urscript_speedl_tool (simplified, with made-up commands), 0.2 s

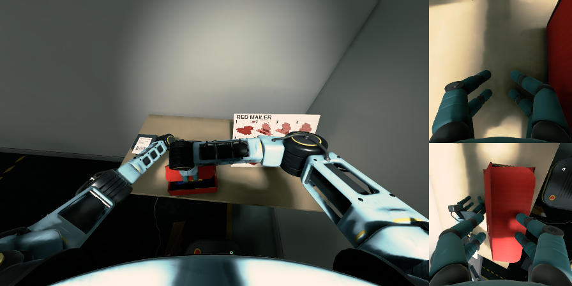R -95 526 280, -4 94 34, 11 35 -93, 52, tips 19 -34 131, 19 33 131, -19 34 131, -19 -34 131. L -121 701 469, 47 84 28, 11 26 -96, 30, tips 19 23 131, 19 -23 131, -19 -23 131, -19 23 131. Base. Head 0 52. Camera 731, 0 79 61, 100 0 0

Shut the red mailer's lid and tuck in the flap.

right: speedl(in_tool([-0.001, 0.011, 0.016, 0.06, 0.01, -0.01]), a=5)
right: rq_move(135)
right: set_thumb([0.000, 0.000, 0.000])
right: set_index([0.000, 0.005, 0.001])
right: set_middle([0.000, 0.000, 0.000])
right: set_ring([0.000, 0.000, 0.000])
left: speedl(in_tool([0.005, 0.022, -0.004, 0.00, 0.00, 0.00]), a=5)
left: rq_move(187)
left: set_thumb([0.000, 0.000, 0.000])
left: set_index([0.000, 0.000, 0.000])
left: set_middle([0.000, 0.000, 0.000])
left: set_ring([0.000, 0.000, 0.000])
set_base([0.000, 0.000, 0.00])
set_head([0.00, 0.00])
